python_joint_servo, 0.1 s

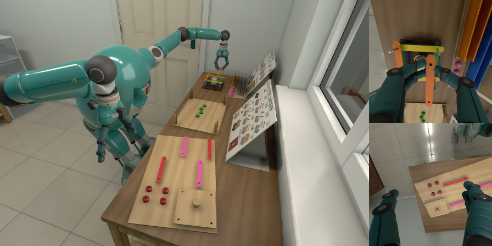R joints 116 122 -67 111 113 -104 -70, 365 -471 251, 0 0 -100, 0 100 0, 126, tips 0 -75 146, 12 74 147, -12 74 147. L joints 78 110 -58 67 -70 87 -14, 433 661 143, 1 0 -100, 100 8 1, 14, tips 0 15 145, 12 -15 147, -12 -15 146. Torso joints 345. Base. Camera 735 -842 666, -30 76 -57, 92 38 3
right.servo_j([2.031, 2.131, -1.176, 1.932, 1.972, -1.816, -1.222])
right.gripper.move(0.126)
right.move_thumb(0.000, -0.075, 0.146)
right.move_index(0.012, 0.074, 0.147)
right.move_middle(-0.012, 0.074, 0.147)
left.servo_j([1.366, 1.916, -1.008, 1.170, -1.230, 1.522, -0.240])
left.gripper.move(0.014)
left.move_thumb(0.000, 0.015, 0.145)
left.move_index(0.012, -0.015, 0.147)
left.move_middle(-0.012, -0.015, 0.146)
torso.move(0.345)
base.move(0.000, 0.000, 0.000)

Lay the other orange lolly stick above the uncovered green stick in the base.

left.servo_j([1.370, 1.903, -1.003, 1.154, -1.246, 1.531, -0.247])
left.gripper.move(0.001)
left.move_thumb(0.000, 0.007, 0.142)
left.move_index(0.012, -0.008, 0.144)
left.move_middle(-0.012, -0.010, 0.144)
